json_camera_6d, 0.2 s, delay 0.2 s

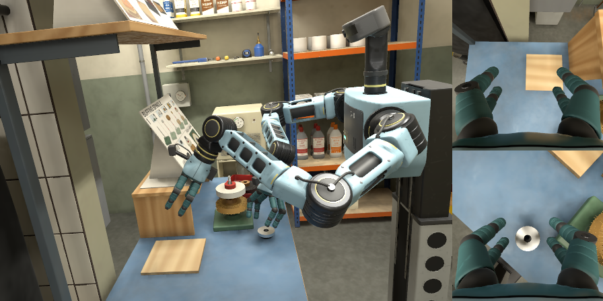R 115 217 1096, -29 96 -2, -63 -17 76, 66, tips 19 -41 131, 19 41 131, -19 41 131, -19 -41 131. L -125 129 919, -49 82 28, 5 -30 95, 90, tips 19 53 131, 19 -53 131, -19 -53 131, -19 53 132. Base. Camera 611, -9 -95 -29
{"right": {"position": [0.115, 0.217, 1.096], "rotation": [-0.720, -0.234, -0.654, -0.631, -0.173, 0.756], "gripper": 0.066, "thumb": [0.019, -0.041, 0.131], "index": [0.019, 0.041, 0.131], "middle": [-0.019, 0.041, 0.131], "ring": [-0.019, -0.041, 0.131]}, "left": {"position": [-0.125, 0.129, 0.919], "rotation": [-0.868, -0.486, -0.102, 0.055, -0.298, 0.953], "gripper": 0.090, "thumb": [0.019, 0.053, 0.131], "index": [0.019, -0.053, 0.131], "middle": [-0.019, -0.053, 0.131], "ring": [-0.019, 0.053, 0.132]}, "base": [0.000, 0.000, 0.000]}

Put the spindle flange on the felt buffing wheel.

{"right": {"position": [0.117, 0.247, 1.106], "rotation": [-0.720, -0.234, -0.653, -0.631, -0.173, 0.757], "gripper": 0.066, "thumb": [0.019, -0.042, 0.131], "index": [0.019, 0.041, 0.131], "middle": [-0.019, 0.042, 0.131], "ring": [-0.019, -0.041, 0.131]}, "left": {"position": [-0.124, 0.129, 0.920], "rotation": [-0.868, -0.486, -0.102, 0.055, -0.298, 0.953], "gripper": 0.090, "thumb": [0.019, 0.053, 0.131], "index": [0.019, -0.053, 0.131], "middle": [-0.019, -0.053, 0.131], "ring": [-0.019, 0.052, 0.131]}, "base": [0.000, 0.000, 0.000]}
